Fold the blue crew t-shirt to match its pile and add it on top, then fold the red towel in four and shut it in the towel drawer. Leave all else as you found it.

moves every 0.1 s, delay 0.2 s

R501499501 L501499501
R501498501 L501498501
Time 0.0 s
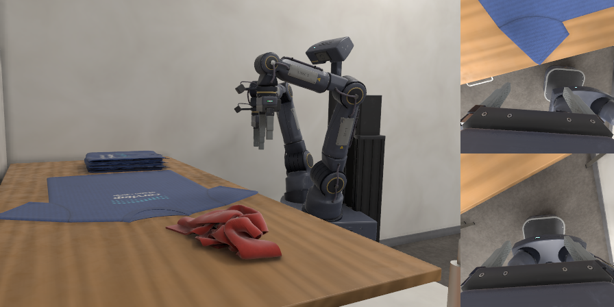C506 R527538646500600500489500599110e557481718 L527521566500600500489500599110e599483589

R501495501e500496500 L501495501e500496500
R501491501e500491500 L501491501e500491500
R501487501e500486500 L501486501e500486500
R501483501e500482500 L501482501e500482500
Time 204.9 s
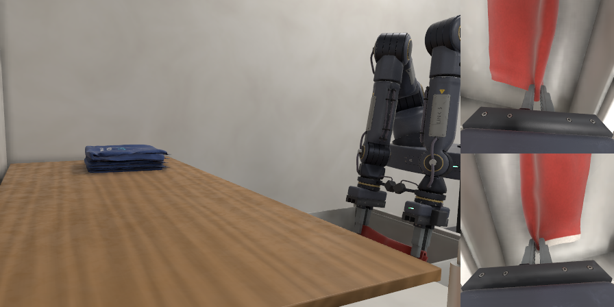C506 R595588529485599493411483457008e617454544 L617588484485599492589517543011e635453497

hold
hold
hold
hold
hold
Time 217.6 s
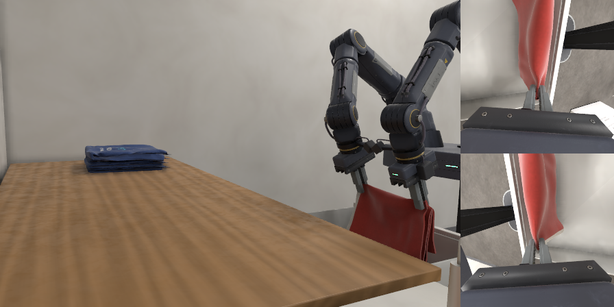C506 R596556529535592517417539460008e593448573 L617556484535592517583461540007e639442502

hold
hold
hold
hold
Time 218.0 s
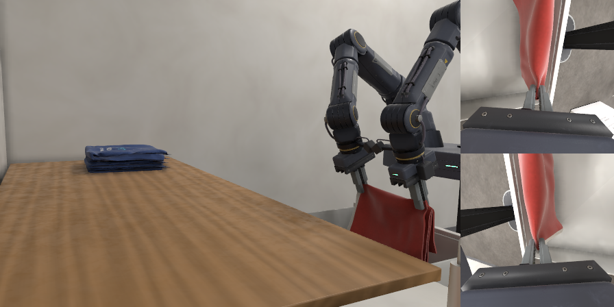C506 R596556529535592517417539460008e593448573 L617556484535592517583461540007e639442502

hold
hold
R502500502500500499500 L503500501501500499500
R503501502501500498500 L505501502
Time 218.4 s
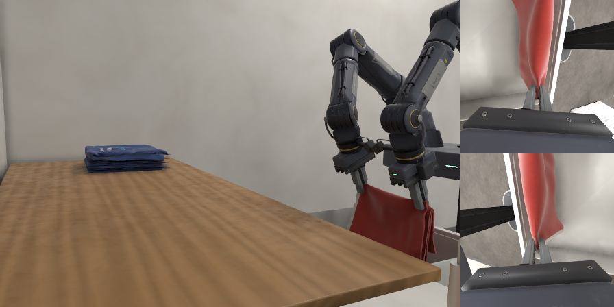C506 R596556529535592517417539460008e593448573 L617556484535592517583461540007e639442502

R505503503501500497500 L506503502501500498500
R507505503502500496500 L507504503501500497500
R508507504502500496500 L508507504502500495500
R509509504503500495500 L509509504502500495500
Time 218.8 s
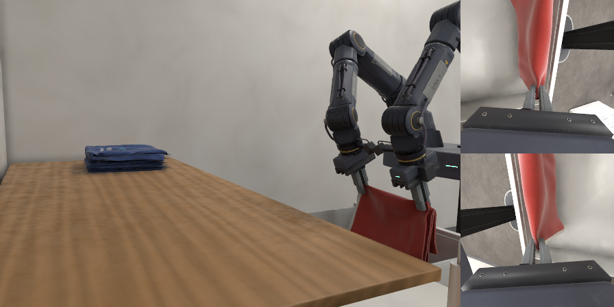C506 R597558530538591518419542460008e592450573 L619558485538591518582458539007e639443502

R509510504503500494500 L509510504503499494500e491515500
R507511504503500494500 L508510503503499495500
R505512503502500495500 L505512502502500496500
R504512502501500496500 L504513502501500496500
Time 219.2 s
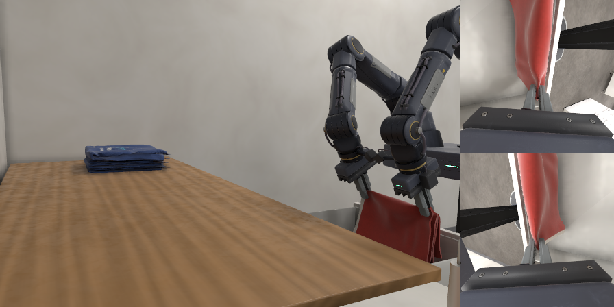C506 R600562531544587522422549462008e590455571 L622562486544587522578451538007e636448501

R503512502502500497500 L503512502501500497500
R502512502502500497500 L502512501502500497500
R497509499 L498509499501500499500
R493506497500500500500 L492506496
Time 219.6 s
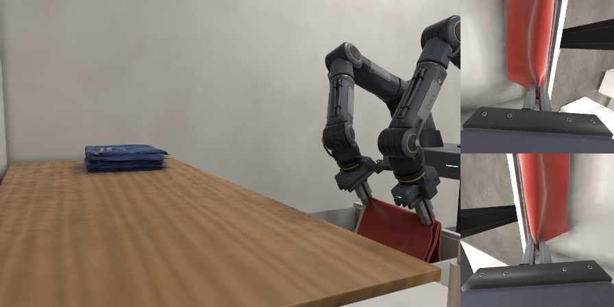C506 R601567532548584524424554463008e589460570 L623567486548584524576446537007e633454500

R490503495499500501500 L489503495499500502500
R489502495499500502500 L488502494
R488501494499500502500 L488501495499500502500
R488502494499500502500 L488502495499500503500
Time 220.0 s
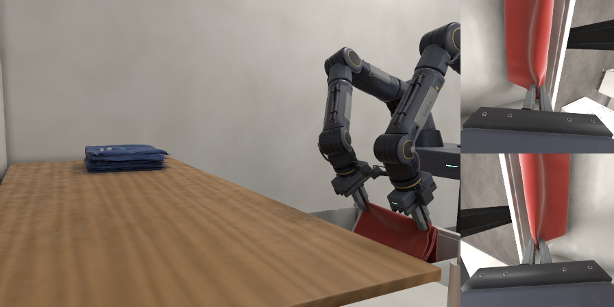C506 R597569530547585523423552463008e588463569 L619569484547585523576448537007e632458499

R488503494499500503500 L488503494498500504500
R487503495498500505500 L488503494497500505500
R488503494497500506500 L488503494497500505500
R488504495497500505500 L487503494497500506500
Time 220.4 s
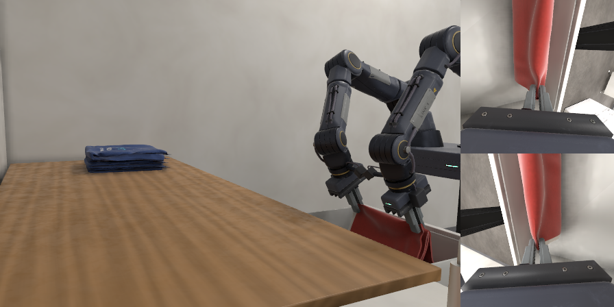C506 R592571527543588521421548462008e588465568 L614571482543588521579452539007e632459498

R490504495498500505500 L490504495498500505500
R491503496498500505500 L491503496498500504500
R493502497498500504500 L494502497498500503500
R495501498 L496501498
